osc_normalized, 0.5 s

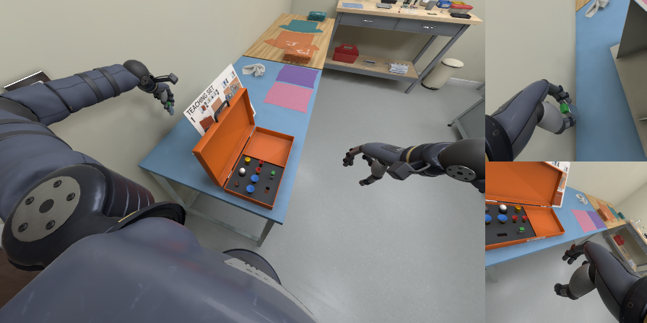R 503 -115 231, 0 1 -100, 71 70 0, 52, tips 15 13 124, 24 81 125, 6 80 126, -10 40 66, -22 39 59. L 471 644 191, -2 3 -100, -82 -57 0, 25, tips 15 -28 124, 24 -68 125, 6 -68 125, -10 -43 56, -22 -42 51. Base. Head 32 54. Camera 112 38 637, 50 30 -81, 52 -85 0

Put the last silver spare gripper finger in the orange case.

[0.000, 0.000, 0.000, 0.000, 0.000, 0.000, -0.09, 0.000, 0.000, 0.000, 0.000, 0.000, 0.000, 0.000, 0.000, 0.000, 0.000, 0.000, 0.000, 0.000, 0.000, 0.000, 0.262, -0.165, 0.624, 0.000, 0.000, 0.000, 0.79, 0.000, 0.000, 0.000, 0.000, 0.000, 0.000, 0.000, 0.000, 0.000, 0.000, 0.000, 0.000, 0.000, 0.000, 0.000, 0.000, 0.000, 0.000, 0.000, 0.000]
